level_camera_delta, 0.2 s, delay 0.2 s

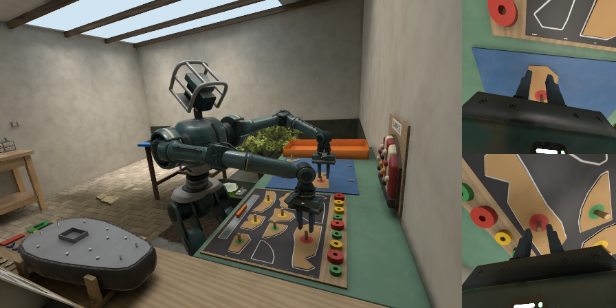R 223 495 752, 0 100 -1, -76 0 64, 29. L 448 475 1175, -1 100 0, -85 -1 52, 29. Base. Camera 559, -3 25 97, 100 10 0

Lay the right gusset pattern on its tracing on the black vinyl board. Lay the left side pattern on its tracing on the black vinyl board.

R497480508500440501500 L500500500 B500500500
